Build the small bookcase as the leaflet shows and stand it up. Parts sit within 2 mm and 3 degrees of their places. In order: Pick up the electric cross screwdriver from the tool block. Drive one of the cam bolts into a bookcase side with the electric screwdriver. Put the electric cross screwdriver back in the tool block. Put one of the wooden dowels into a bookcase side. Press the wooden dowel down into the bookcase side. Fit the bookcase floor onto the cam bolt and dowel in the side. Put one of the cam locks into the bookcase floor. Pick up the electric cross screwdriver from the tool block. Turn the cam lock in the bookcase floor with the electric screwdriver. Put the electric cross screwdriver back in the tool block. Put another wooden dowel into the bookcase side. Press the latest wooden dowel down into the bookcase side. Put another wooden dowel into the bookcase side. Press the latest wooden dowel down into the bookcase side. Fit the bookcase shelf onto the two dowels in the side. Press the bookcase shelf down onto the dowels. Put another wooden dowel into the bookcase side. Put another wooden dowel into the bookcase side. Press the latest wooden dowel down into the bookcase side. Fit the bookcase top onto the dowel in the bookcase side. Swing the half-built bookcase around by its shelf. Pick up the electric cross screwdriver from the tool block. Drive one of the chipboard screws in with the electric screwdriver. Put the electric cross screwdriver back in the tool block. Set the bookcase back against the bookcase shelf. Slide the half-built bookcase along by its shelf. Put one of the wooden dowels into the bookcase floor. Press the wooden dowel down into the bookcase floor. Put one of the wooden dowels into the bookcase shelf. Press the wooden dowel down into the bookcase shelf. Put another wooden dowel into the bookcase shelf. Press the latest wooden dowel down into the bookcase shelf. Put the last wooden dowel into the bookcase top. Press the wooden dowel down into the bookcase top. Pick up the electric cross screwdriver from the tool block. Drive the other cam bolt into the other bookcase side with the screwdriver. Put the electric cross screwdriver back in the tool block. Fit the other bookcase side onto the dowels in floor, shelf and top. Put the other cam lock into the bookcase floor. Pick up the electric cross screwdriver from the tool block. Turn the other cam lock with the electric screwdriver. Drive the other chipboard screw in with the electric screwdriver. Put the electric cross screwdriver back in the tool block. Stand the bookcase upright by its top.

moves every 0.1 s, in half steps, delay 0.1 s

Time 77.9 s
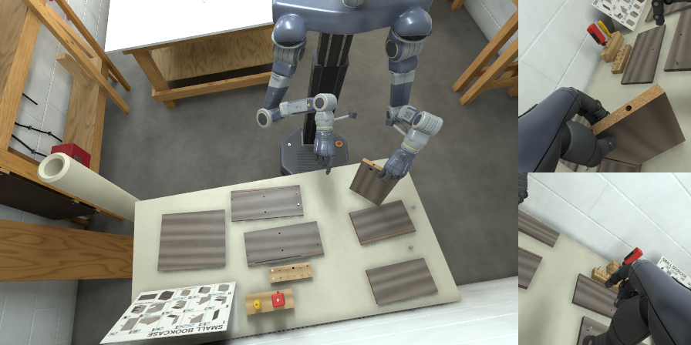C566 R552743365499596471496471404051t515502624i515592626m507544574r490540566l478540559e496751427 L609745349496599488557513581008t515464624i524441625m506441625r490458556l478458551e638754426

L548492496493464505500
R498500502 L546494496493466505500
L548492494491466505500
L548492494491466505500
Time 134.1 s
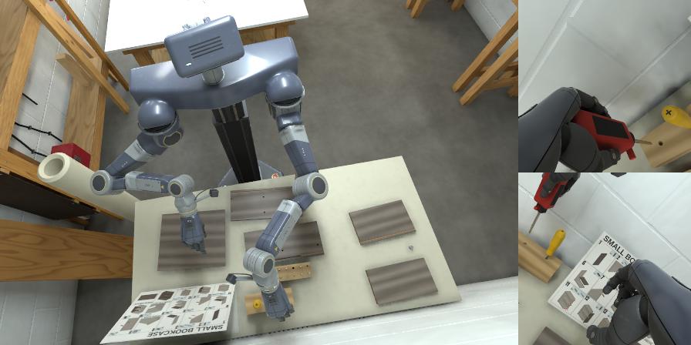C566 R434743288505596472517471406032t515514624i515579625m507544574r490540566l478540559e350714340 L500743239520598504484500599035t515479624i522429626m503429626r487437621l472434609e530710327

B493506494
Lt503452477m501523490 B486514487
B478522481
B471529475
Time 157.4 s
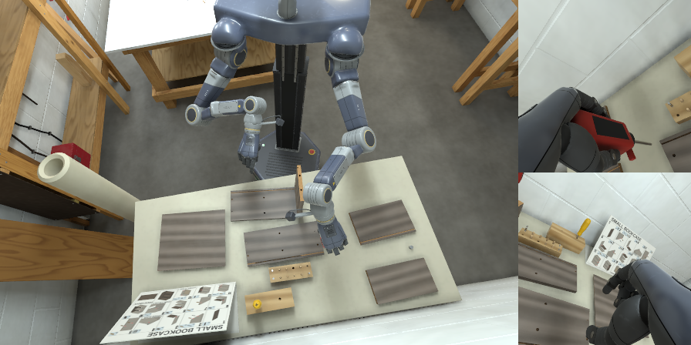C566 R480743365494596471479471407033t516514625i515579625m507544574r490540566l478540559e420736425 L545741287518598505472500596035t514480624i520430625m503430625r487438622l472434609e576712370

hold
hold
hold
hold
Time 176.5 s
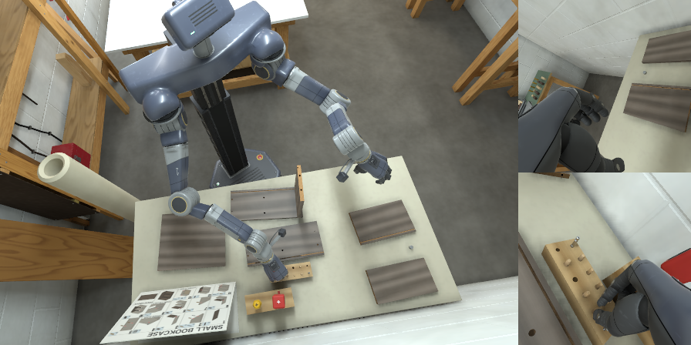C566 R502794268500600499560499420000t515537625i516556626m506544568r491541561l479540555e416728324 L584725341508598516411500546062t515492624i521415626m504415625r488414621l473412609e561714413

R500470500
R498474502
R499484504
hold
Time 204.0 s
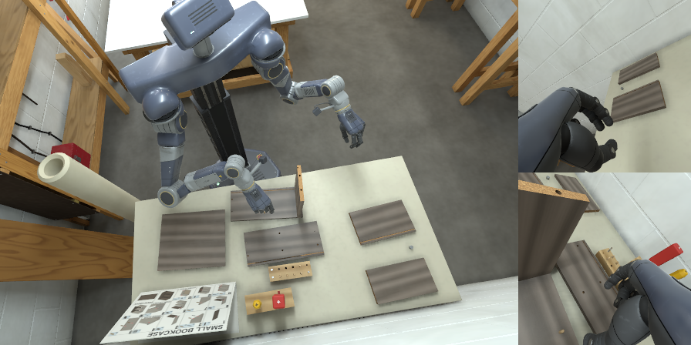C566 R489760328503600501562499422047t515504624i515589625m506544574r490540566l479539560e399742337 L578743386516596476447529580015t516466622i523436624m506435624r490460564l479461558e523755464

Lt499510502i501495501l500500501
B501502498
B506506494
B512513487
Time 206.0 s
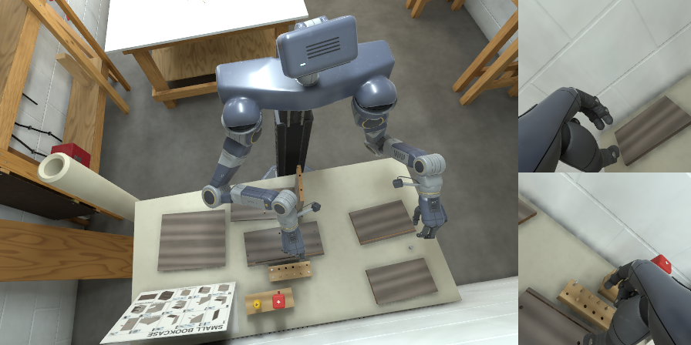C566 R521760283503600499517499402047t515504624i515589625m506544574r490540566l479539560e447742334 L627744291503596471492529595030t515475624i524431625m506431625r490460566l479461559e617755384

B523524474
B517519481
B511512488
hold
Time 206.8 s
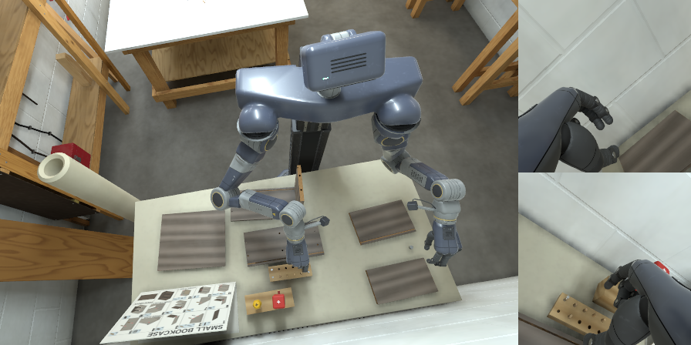C566 R522760276504600499510499400047t515504624i515589625m506544574r490540566l479539560e453742332 L629743276501596471499529596030t515475624i524431625m506431625r490460566l479461559e625755371

hold
hold
hold
hold
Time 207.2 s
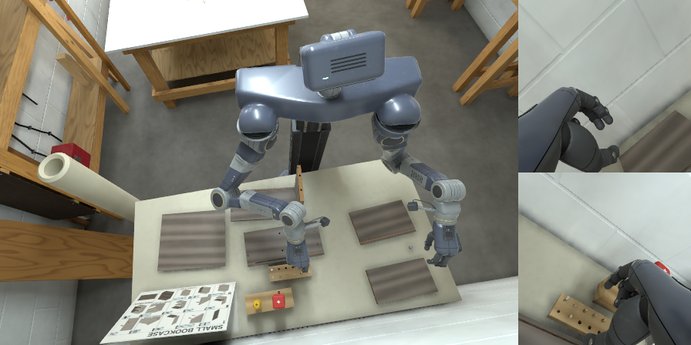C566 R523760275503600499510499400047t515504624i515589625m506544574r490540566l479539560e453742332 L630744275500596471499529596030t515475624i524431625m506431625r490460566l479461559e625755371

R520508483499500496500 L512524496496508501500
R543520460501498492500 L528554486490514501500
R561528445503498490500 L541576478486520504500
R573532440502498488500 L549586475484524504500e464512501
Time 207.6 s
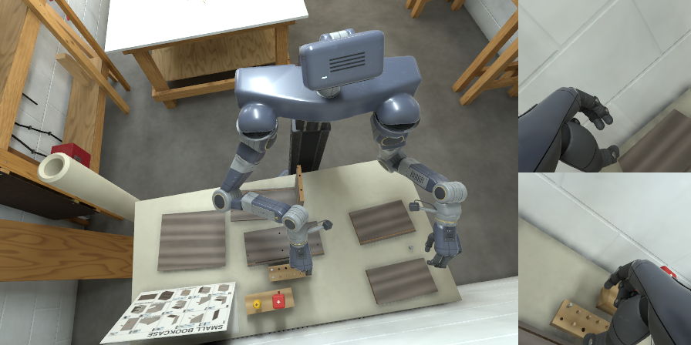C566 R529763270507600500510499401047t515504624i515589625m506544574r490540566l479539559e458742327 L634751273497594467506533594030t515476624i524431625m506431625r490460566l479461559e619758373

R580540451502496482500 L551592477484526504500
R583546469501496478500e538506485 L549592477484526504500
R583554489503496475500e538514497 L549590477482526502500
R585558501503496475500e539520505 L549590477482524502500
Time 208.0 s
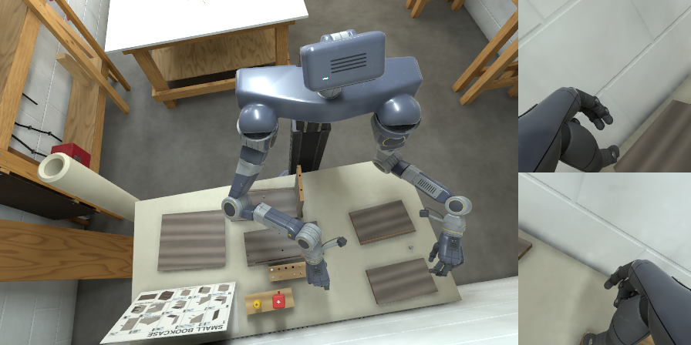C566 R547773260520598503513500401047t515504624i515589625m506544574r490540566l479539560e467743322 L644771267486590458522544587030t515476624i524431625m506431625r490460566l479461559e621757372

R583558501503498475500e539516505 L547586478484522502500
R578552494503498477500 L546582480486522502500
R578552483503496477500 L538572483488520502500
R581552475503496477500 L530560484488516502500
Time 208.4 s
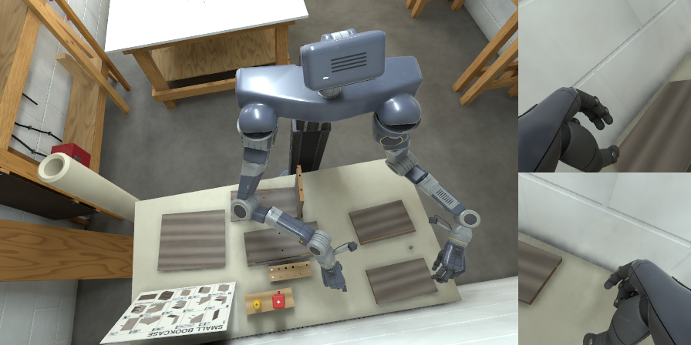C566 R566785259536593506516501401047t515504624i515589625m506544574r490540566l479539560e476745321 L654790262476584452536554576030t515476624i524431625m506431625r490460566l479461559e633751362

R583550471501498478500 L519538491492510501500
R585550469501498478500 L506514499
R573544474501496480500
R558532480500498484500e559476474
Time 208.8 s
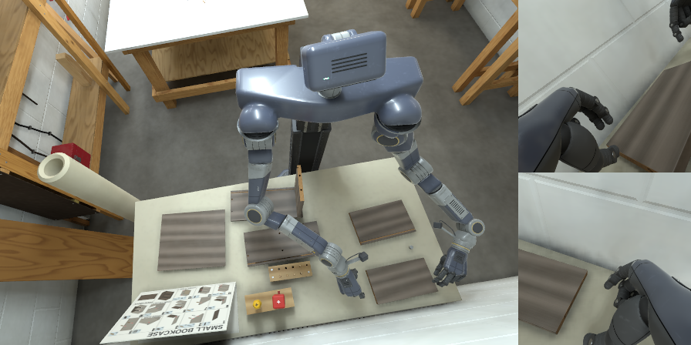C566 R585796252550586510519501402047t515504624i515589625m506544574r490540566l479539560e490742316 L658797259472582449540558571030t515476624i524431625m506431625r490460566l479461559e637747356

R535518487501500490500e540482483
R511506494e519492493 L498498502
Re506498497
R498498502
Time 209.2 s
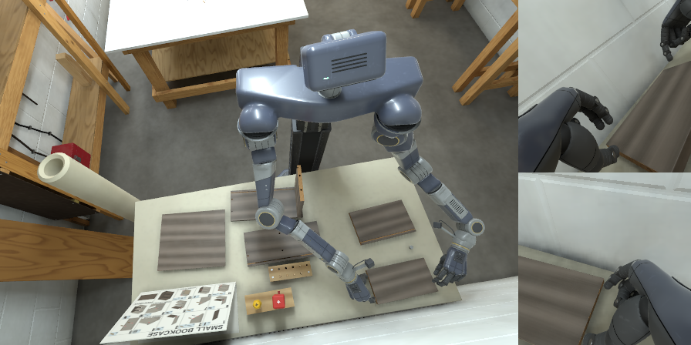C566 R591800250555583511519500402047t515504624i515589625m506544574r490540566l479539560e495739314 L658797260472582450540557572030t515476624i524431625m506431625r490460566l479461559e637748356

Rt500499500i500501500
R502508502t500497500i500503500 L500510502
R504524501498500498500 L504528503
R504528501 L502532502
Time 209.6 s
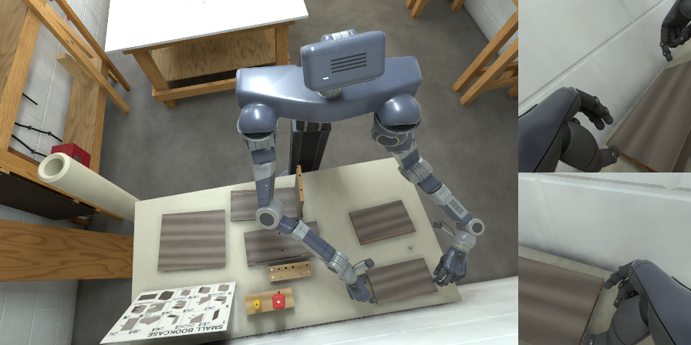C566 R592802250555583511519500402050t515503624i515591625m506544574r490540566l479539559e497739314 L658799260472582450540557572030t515476624i524431625m506431625r490460566l479461559e637747355

R502522502 L498524500
R504510501 L490512501
R509502505 L484502500
R509498507 L482498500
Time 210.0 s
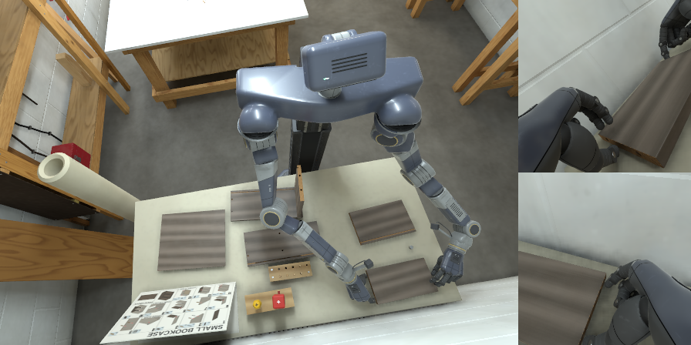C566 R593806249555583510519499402051t515502624i515592625m506544574r490540566l479539560e500739314 L658803259472582450540558572029t514475624i524431625m506431625r490460566l479461559e637747353

R507498505 L482498498
R507498505 L484500498t503500500
Lt505498500
L490498501t507496500
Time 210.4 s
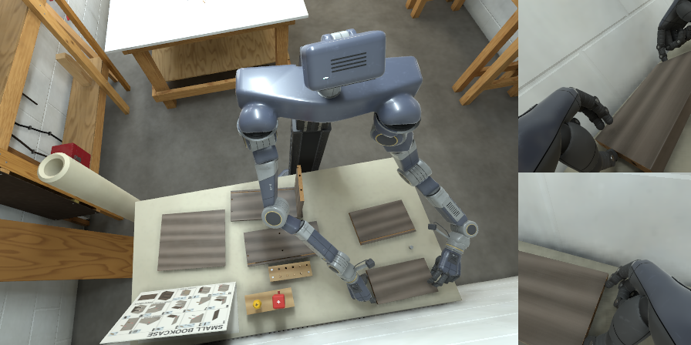C566 R594806250555583510519499402052t513501624i514592625m506544574r490540566l479539559e500739314 L656803259473582449540557572033t510479624i524431625m506431625r490460566l479461559e636748354

Rt503500500i501501500 L488490502502502498500t508496501
L488476500501500494500t509494500
R503498506t504500501 L486464500501500492500t510492500
R501498506t505500501i502501501 L482452500501504492500t510490499e499504524
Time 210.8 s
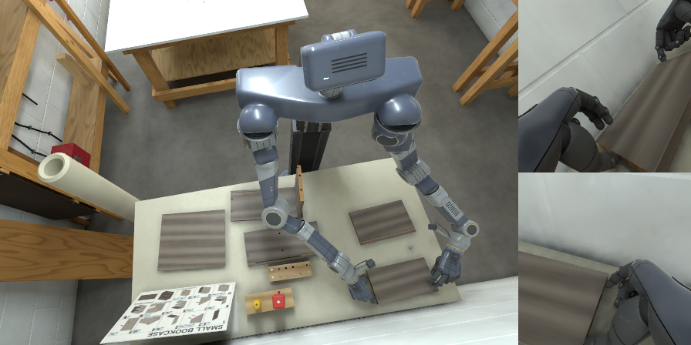C566 R594806249555583510519500402052t513501624i514592625m506544574r490540566l479539559e500739314 L655800259476583450542555572036t511482625i524431625m506431625r490460566l479461559e634750358

R501498506 L478446499503510490500t510489499
R501498506 L474442499504514487500t511488499
R501498504t503500500i501499500 L469442498506516487500t510487498
R501498504t502505500i501494500m500500498r500501498l500500499 L463442497506518487500t510487498
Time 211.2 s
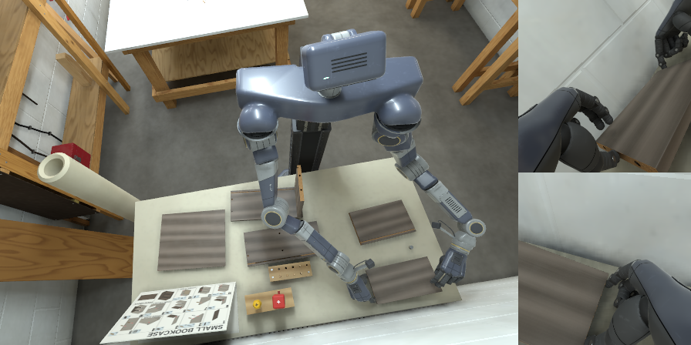C566 R593806249555583510519500402052t514501625i515592626m506544574r490540566l479539559e500739314 L653789259481587454552549570034t513480625i524431625m506431625r490460566l479461559e636749361

R501498504t502507500i501493500m500500497r500500497l500500497 L459440495506520485500t510487498
R501498506m500500497 L453440496508520485500t510488498
R501498504i501496501m500500497r500500497 L449442495510520487500t510488498e529478490
R499498504t502505501i501499501m500500497r500500497l500500498 L447444493510520487500t510488497
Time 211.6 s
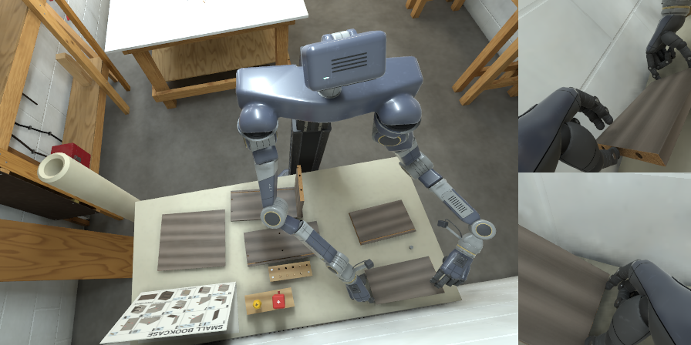C566 R593806249555583511519500402049t513502624i514589626m506544571r490540563l479540557e499739314 L647776258487591461567537565032t514478625i524431625m506431625r490460566l479461559e641745360

R498498502t501503500i501500500m500500497r500501498l500501498 L445448493510520487500t510487497
L439450494510520487500
R500498502i501500500m500500501r500501500 L436454492512520486500
R499498504t502502501i501501500r500500501l501499501 L432458493512520486500t510489498
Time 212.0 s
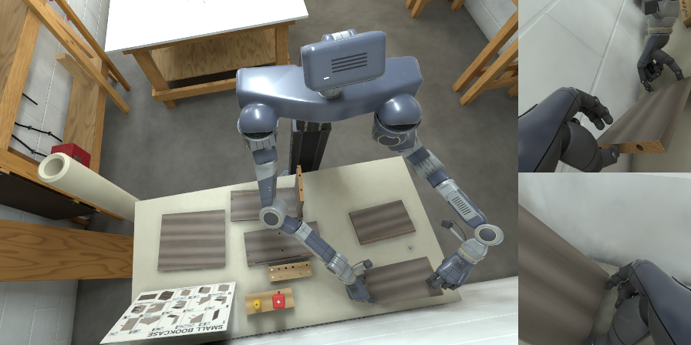C566 R592806249555583511519500402050t513502624i514589626m506544568r490541561l478540555e498740314 L638764256494595469579524557030t515476624i524431625m506431625r490460566l479461559e647739355

R499498504m500500502r500500502 L430460491513520488500
R500498502t502501501m500500502l500499502 L430466491515518488500e518460453
R500498502 L428470491515518488500e515458450
Rr500500501 L426474492515518488500
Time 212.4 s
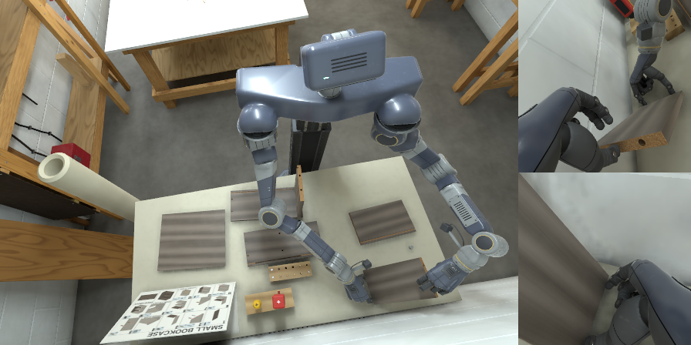C566 R591806249555583511519500402050t513502625i514590626m506544571r490541563l479539557e497740314 L626755254502598479588509547029t516475624i524431625m506431625r490460566l479461559e651730345

R501500504m500500501 L424478492517516488500t508489498
R494494503l501500501 L422484492516516486500t508490498
R486486502t503502500 L422488492517516488500
R479476497t503502500i501499500 L427494494517516488500t507491498
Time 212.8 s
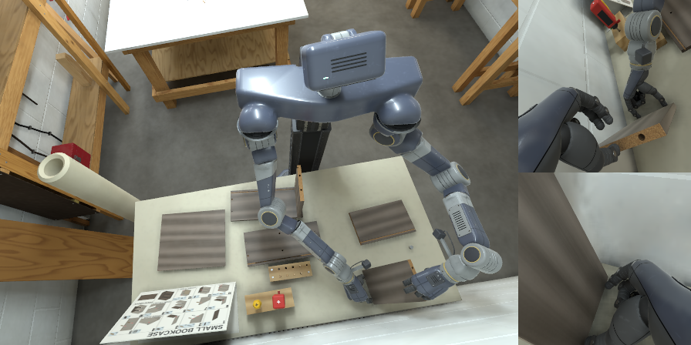C566 R590805249555583510519499402049t513503625i514590626m506544572r490540563l479539557e495740315 L611748252511599489593494536028t516474624i524431625m506431625r490460566l479461559e650721331

R469474496t501498500i501502500m500500503r500500502l500500502 L430498493517514488500
R469472496i500502500 L435502495515512490500t506494499e472468445
R471474496m500500502r500500502 L441504496513510492500t506496500
R478478499 L453506498513508492500t505499501
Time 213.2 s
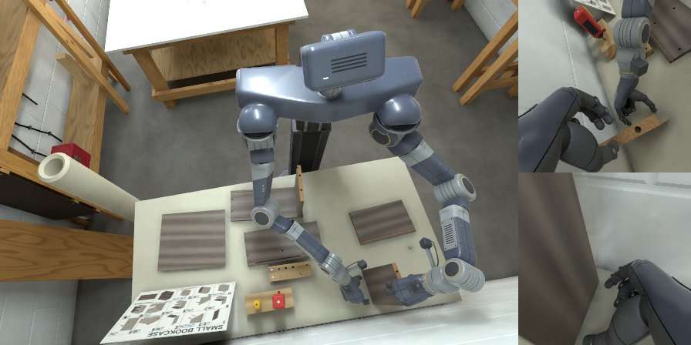C566 R584800248555583510519499402051t515501625i515592626m506543574r490540565l479539559e489741315 L598746250520598498595481525022t518468623i524431625m506431625r490460566l479461559e644713319

R482484500 L462508499511506492500t504502501
R486488500e485494494 L470508500507506495500t503503501
R488488500 L476508501506504497500t502504501
R492490499 L484508502504502497500t501504501
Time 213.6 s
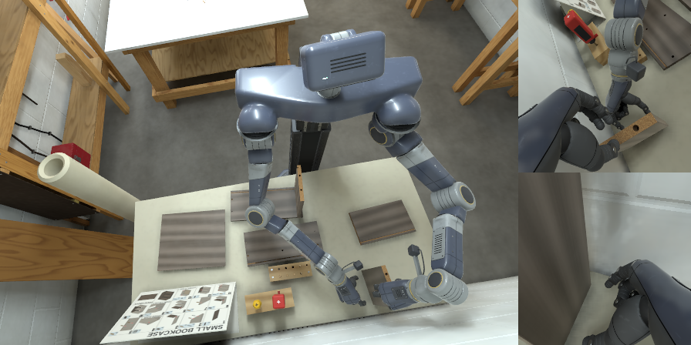C566 R581797247555583510519499402052t515501625i515592626m506543574r490540566l479539560e485741315 L590746249525597503595475519025t518471624i524431625m506431625r490460566l479461559e639710313

Lt501503501
Lt500502501
hold
hold
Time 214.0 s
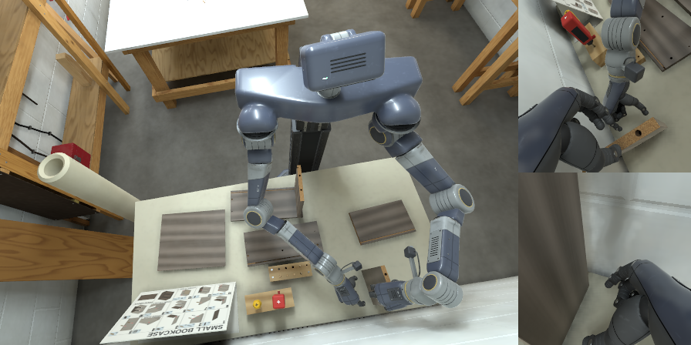C566 R580796247555583510519499402052t515501625i515592626m506543574r490540566l479539560e485741315 L589746249526596504595474519031t517477625i524431625m506431625r490460566l479461559e638710312

Lt500499500
Lt499498500
L498498502
L496492503501500504500t499497499
L498488502500500512500
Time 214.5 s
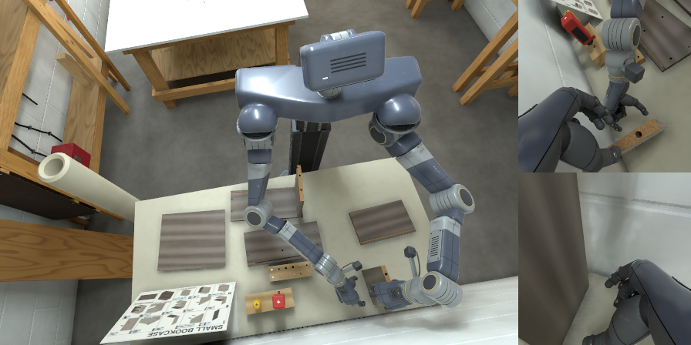C566 R580796247555583510519499402052t515501625i515592626m506543574r490540566l479539560e485741315 L589745249525597505595475518030t516476625i524431625m506431625r490460566l479461559e638710312

L507486505497500521500t499499499
R499498504 L517486508494500527500t499501500
L525490509494500529500
L525498509495500523500
